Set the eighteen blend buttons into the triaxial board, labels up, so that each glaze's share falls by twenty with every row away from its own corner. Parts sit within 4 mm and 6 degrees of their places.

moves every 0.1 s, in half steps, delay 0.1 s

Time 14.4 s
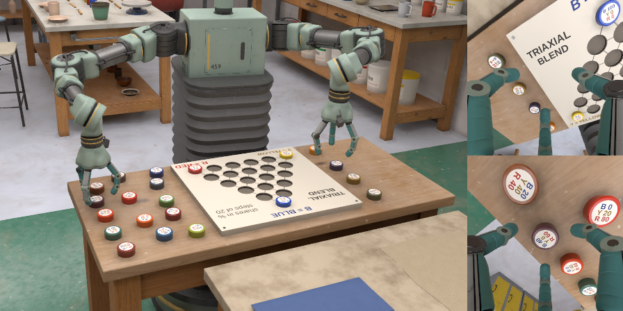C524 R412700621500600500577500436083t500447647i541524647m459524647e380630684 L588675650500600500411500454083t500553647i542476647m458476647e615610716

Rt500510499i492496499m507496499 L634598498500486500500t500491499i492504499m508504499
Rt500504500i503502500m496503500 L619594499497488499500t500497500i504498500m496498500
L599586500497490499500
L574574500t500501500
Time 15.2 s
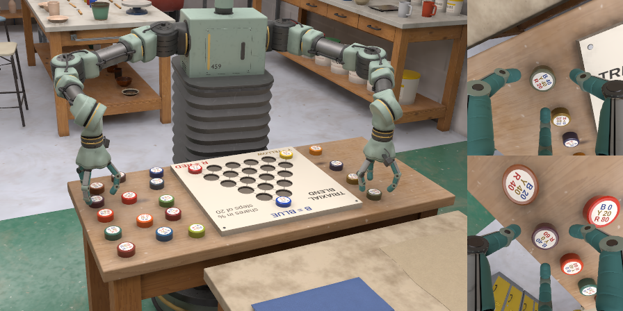C524 R412700621500600500577500436078t500453647i540523646m459524646e380630684 L617700649500600500416500445079t500548647i541477646m459477646e617625718

hold
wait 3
L500496504
L500494504
hold
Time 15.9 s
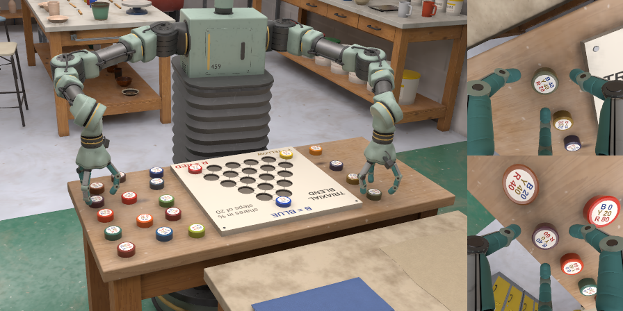C524 R412700621500600500577500436078t500453647i540523646m459524646e380630684 L617700649500600500417500445079t500548647i541477646m459477646e617625718

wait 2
L500498504
hold
R502500504t500504500i496498500m503498500
R502516504t500512500i490494500m510494500
R502532504t500512500i490494500m510494500
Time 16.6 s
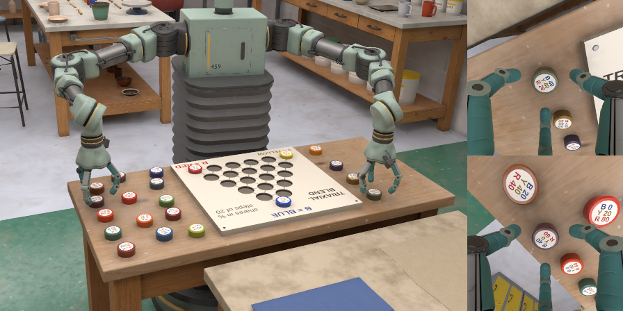C524 R412700621500600500577500436074t500455647i539522646m461523646e381630684 L617700649500600500417500445079t500548647i541477646m459477646e617625719

R501532502t500512500i490494500m510494500
R503520501t500511500i490494500m510494500
Rt500503499i496498499m504498499
R501500502t500508498i490494497m510494497
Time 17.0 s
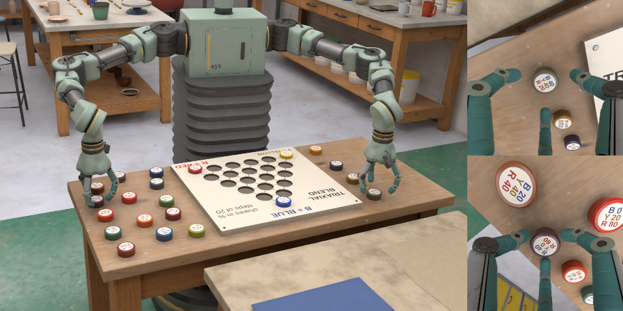C524 R412705621500600500577500436045t500471647i526515647m473516647e381632684 L617700649500600500417500445079t500548647i541477646m459477646e617625719

Rt500513495i485491493m515491493
R499496503t500516494i482490492m518489492
R502488504
R502478504t500514495
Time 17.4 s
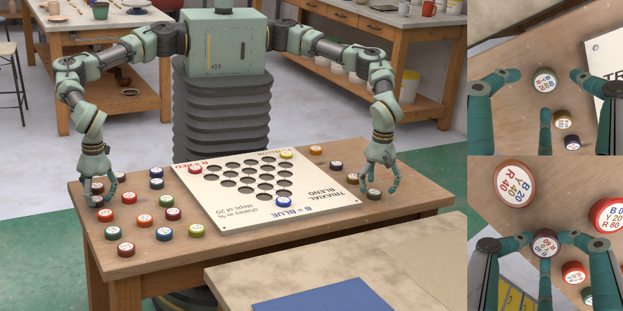C524 R412705621500600500577500436040t500473646i524514645m475515645e381632684 L617700649500600500417500445079t500548647i541477646m459477646e617625719

R512464505499496498500
R523454510499490498500
R546448519500480500500
R570448527500470500500
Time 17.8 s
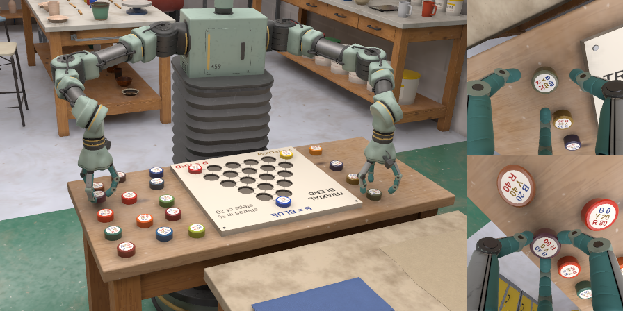C524 R415700622501600500580500439040t500473646i524514645m475515645e381630684 L617700649500600500417500445079t500548647i541477646m459477646e617625719

R599452539500458500500
R623456547500448500500
R645466554500440500500
R656476557500434500500
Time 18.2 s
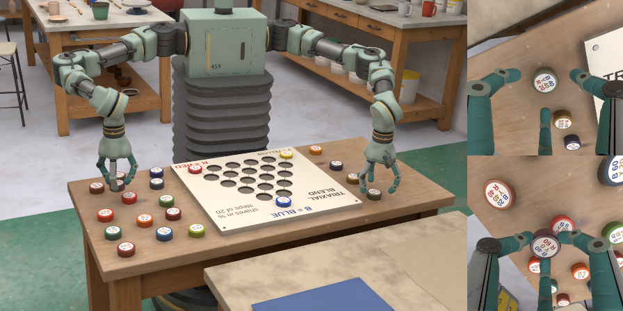C524 R432693628500600500592500461040t500473646i524514645m475515645e384628680 L617700649500600500417500445079t500548647i541477646m459477646e617625719

R661486559500430500500
R664490560500430500500e587496437
R665494561500430500500e598498436
R663498562500430500500
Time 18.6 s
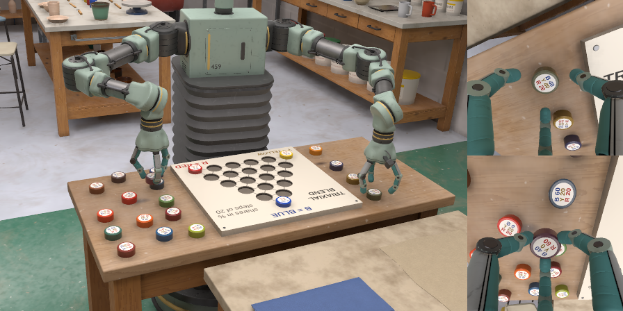C524 R457692637500600500600500498040t500473646i524514645m475515645e396628671 L617700649500600500417500445079t500548647i541477646m459477646e617625719

R663500562500430500500
R662502560500430500500
R656506559500432500500
R648510556500436500500
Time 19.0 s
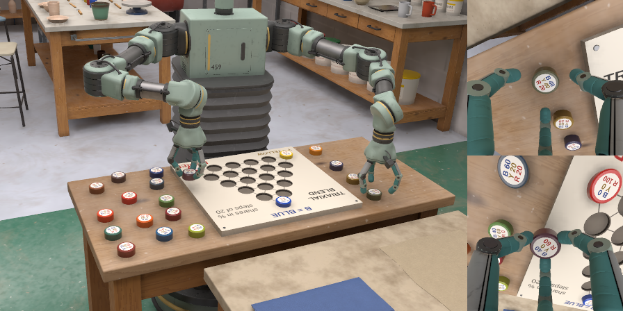C524 R480692645500600500595500531040t500473646i524514645m475515645e410628664 L617700649500600500417500445079t500548647i541477646m459477646e617625719

R629514550499444498500
R608518543499452498500
R579520531501464497500
R554522522502476499500
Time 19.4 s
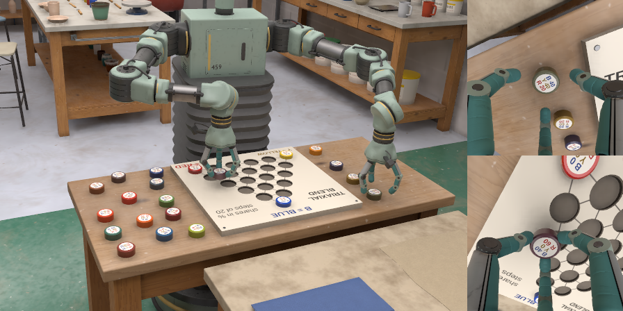C524 R500695652500600500581501559040t500473646i524514645m475515645e429630659 L617700649500600500417500445079t500548647i541477646m459477646e617625719

R529524512
R513524507500494500500
R502524504m518490493
R499520503
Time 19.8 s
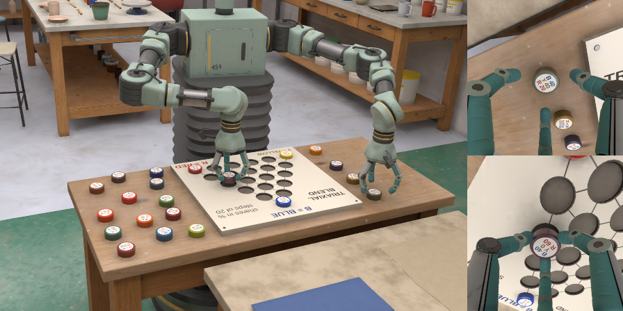C524 R506699654500600500576500565040t500473646i524514645m475515645e436633658 L617700649500600500417500445079t500548647i541477646m459477646e617625719

R498518501499500498500
R498512501
R498508501
hold
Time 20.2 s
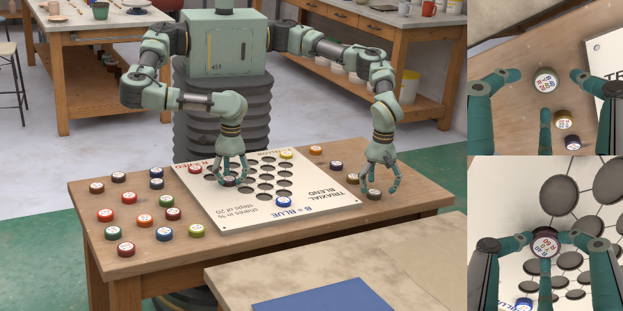C524 R506702654500600500576500565040t500473646i524514645m476515646e436634658 L617700649500600500417500445079t500548647i541477646m459477646e617625719

hold
hold
hold
hold
hold
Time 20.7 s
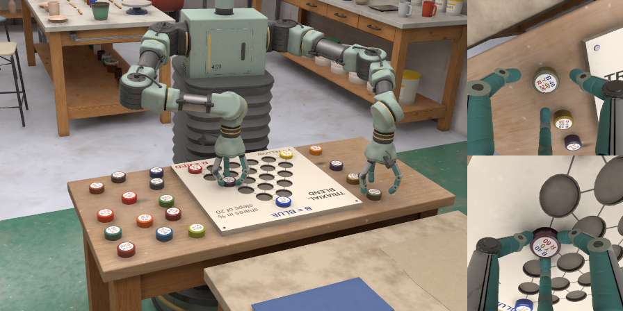C524 R506703654500600500576500565040t500473646i524514645m476515646e436635658 L617700649500600500417500445079t500548647i541477646m459477646e617625719

hold
R496498502
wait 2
R496496502t500511496i487493495m513492495
Rt500504499i495498499m505497499
Rt500499500i501500500m499500500
R496494502t500498500i502501500m498501500
R498486501t500497500i502501500m498501500
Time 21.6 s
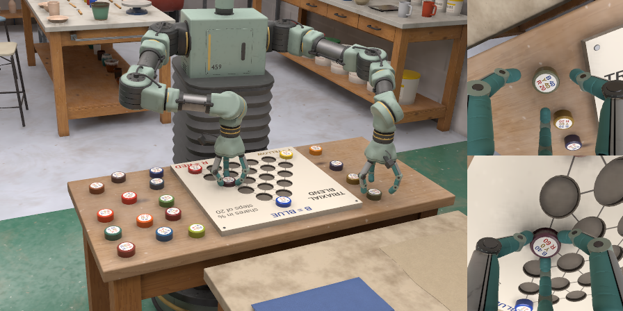C524 R506702654500600500576500565043t500471646i526514646m474516646e436635658 L617700649500600500417500445079t500548647i541477646m459477646e617625719

R496476502t500496500i503502500m497502500
R488466495t500488500i510506500m490506500
R475460486t500484500i513508500m487507500
R451460471
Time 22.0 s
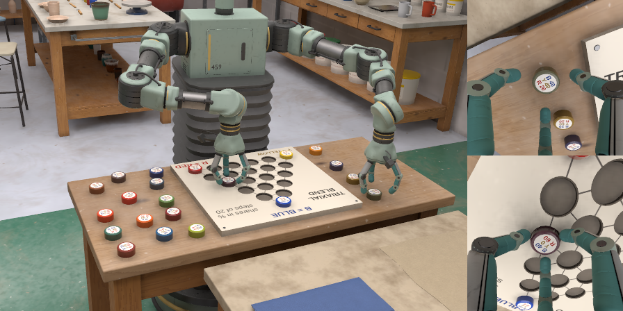C524 R505700654500600500576500565054t500465646i530517646m470518647e435633658 L617700649500600500417500445079t500548647i541477646m459477646e617625719

R426462457500502500500i506504500m494503500
R394468438
R369476421
R353490412500502500500
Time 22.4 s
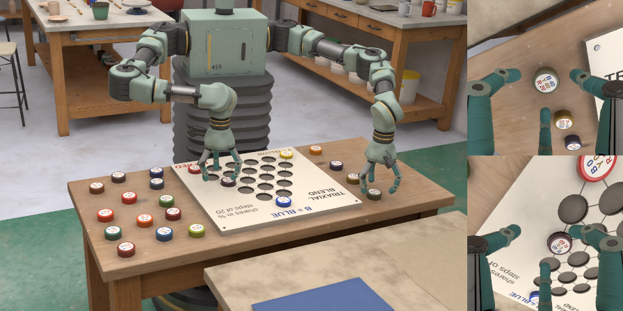C524 R494694646500600500576500565078t500453646i540523646m460523647e422627660 L617700649500600500417500445079t500548647i541477646m459477646e617625719

R352504410500504500500m499500500
R364520420
R385530431
R413536450
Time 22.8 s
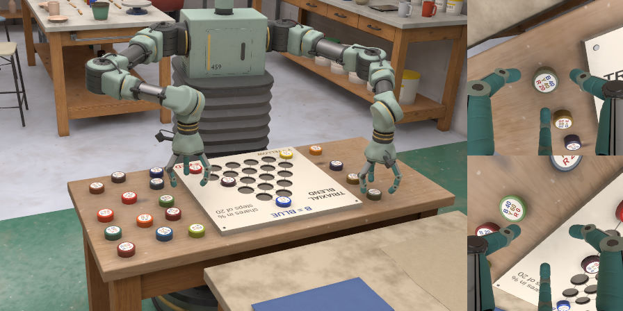C524 R474694634501600500577499563078t500453646i540523646m459523646e410626664 L617700649500600500417500445079t500548647i541477646m459477646e617625719

R441534465
R466524482
hold
hold
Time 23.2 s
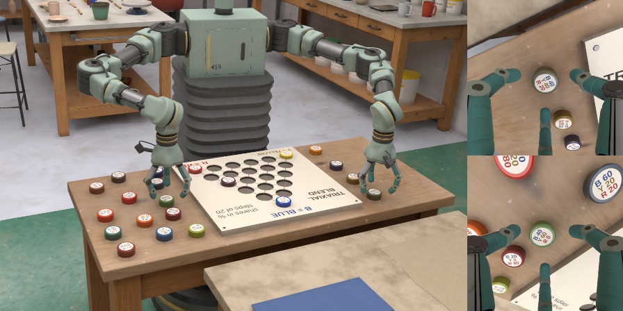C524 R462700627501600500578499563078t500453646i540523646m459523646e404628667 L617700649500600500417500445079t500548647i541477646m459477646e617625719

hold
hold
R501516502t500504500i497498500m504498500
R501534502t500512500i490494500m510494500
R501534502t500512500m510494500
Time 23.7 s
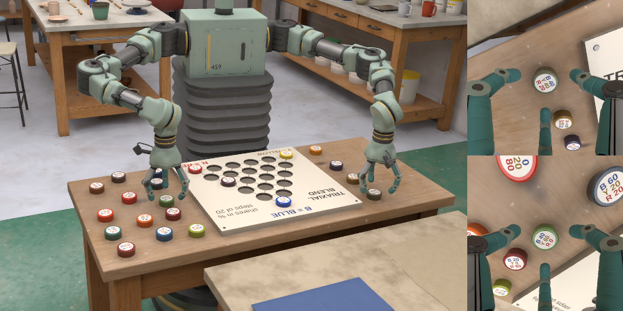C524 R461701626500600500578500563074t500455646i539523646m461522647e404630667 L617700649500600500417500445079t500548647i541477646m459477646e617625719

R501522502t500512500i490494500m510494500
Rt500511500i490494500m510494500
Rt500503499i497498499m504498499
Rt500507498i491495497m510494497
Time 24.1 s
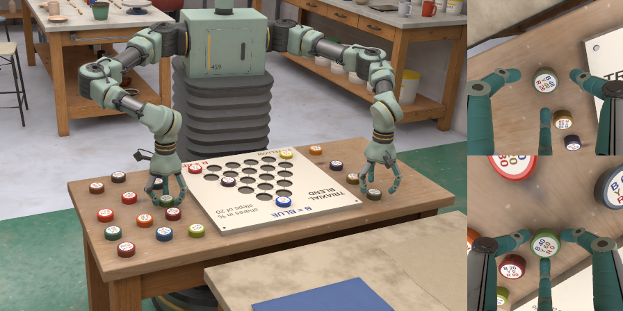C524 R461705626500600500578500563048t500469647i528516646m472516647e405632667 L617700649500600500417500445079t500548647i541477646m459477646e617625719

Rt500513496i485491494m516491494
R499488503t500515495i482489493m519489492
R502478504
R509464509500496500500i483490493m517490492
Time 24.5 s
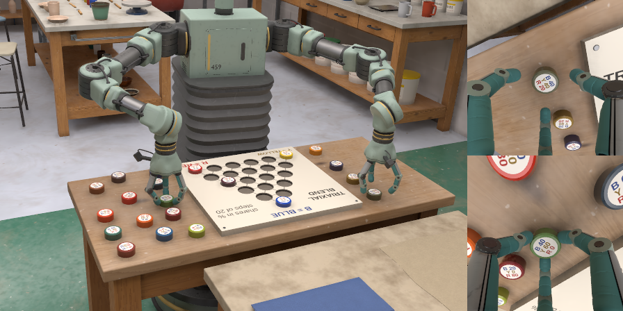C524 R462705626500600500578500563040t500472646i525514645m476514646e405631667 L617700649500600500417500445079t500548647i541477646m459477646e617625719

R521454514500492500500
R542450525500482500500
R565450539500472500500
R593452553500460500500
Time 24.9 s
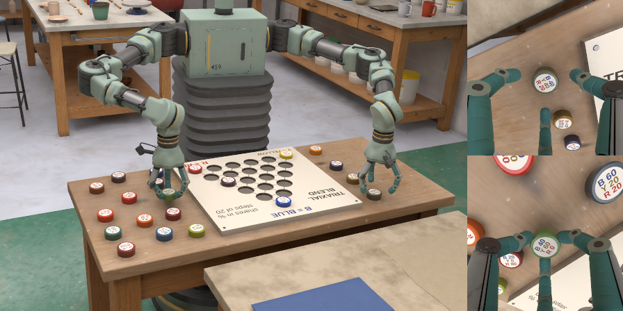C524 R465699628500600500574500567040t500472646i525514645m476514646e407628665 L617700649500600500417500445079t500548647i541477646m459477646e617625719

R615456566500450500500
R634466577500442500500
R644478583500438500500
R651486587500436500500
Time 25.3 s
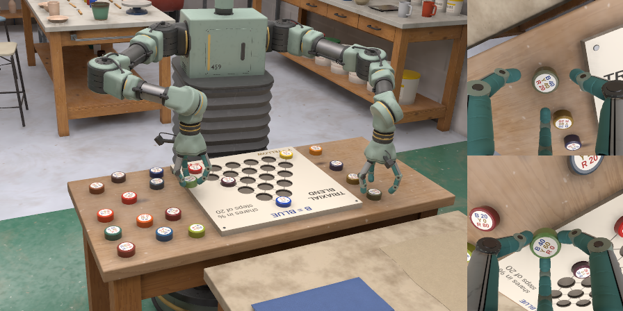C524 R483693638500600500554500584040t500472646i525514645m476514646e419625660 L617700649500600500417500445079t500548647i541477646m459477646e617625719

R653492587500434500500e637488474
R654494589500434500500
R654498589500434500500
R654500589500434500500
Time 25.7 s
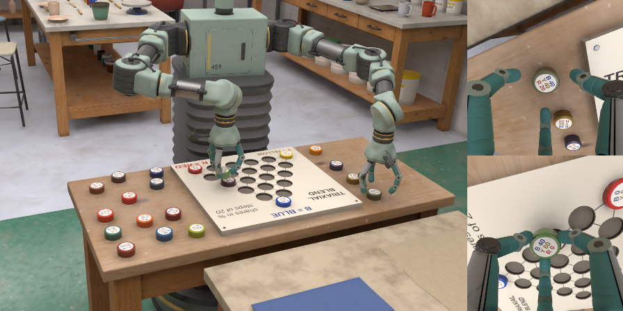C524 R508692651500600500521500598040t500472646i525514645m476514646e441623657 L617700649500600500417500445079t500548647i541477646m459477646e617625719

R651504588500434500500
R645508585500436500500
R638512580499440498500
R620514571501446497500
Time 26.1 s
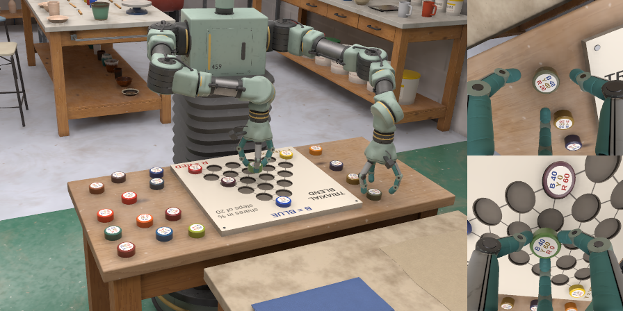C524 R532693664499600500485500599040t500472646i525514645m476514646e466623659 L617700649500600500417500445079t500548647i541477646m459477646e617625719

R601518560501456497500
R572520544499466498500
R550522531499478498500
R527522518
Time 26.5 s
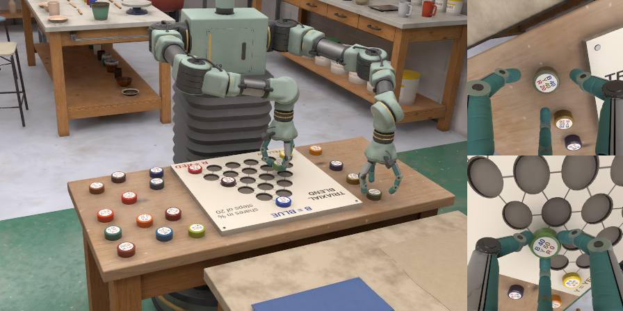C524 R548696673500600500462500592040t500472646i525514645m476514646e480624664 L617700649500600500417500445079t500548647i541477646m459477646e617625719

R512524510500494500500
R500522504500498500500
R496520502
R496516502
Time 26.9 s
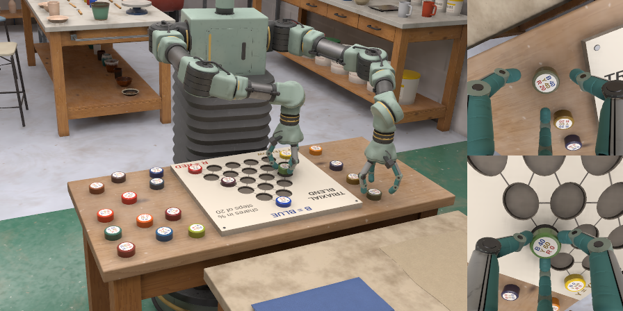C524 R551700675500600500458500591040t500472646i525514645m476514646e482626665 L617700649500600500417500445079t500548647i541477646m459477646e617625719

R498514501
hold
hold
R496500502
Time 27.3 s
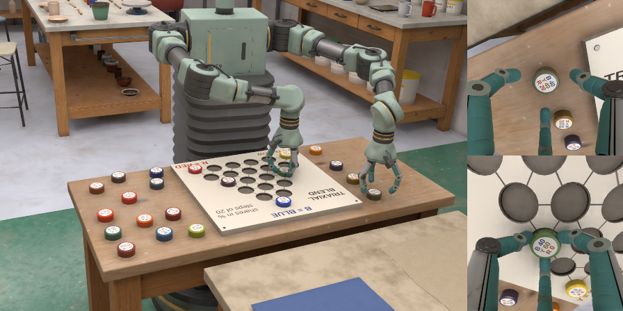C524 R551703675500600500458500591040t500472646i525514645m476514646e482628665 L617700649500600500417500445079t500548647i541477646m459477646e617625719

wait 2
R496498502t500507498i491495497m508495497 L496516502t500492500i493504500m507504500
Rt500500501i499500500m501500500 L494532501t500488500i489506500m511506500
Rt500498500i501501500m499501500 L494534501t500488500i489506500m511506500
R496496502t500497500i502501500m498501500 Lt500488500i489506500m511506500
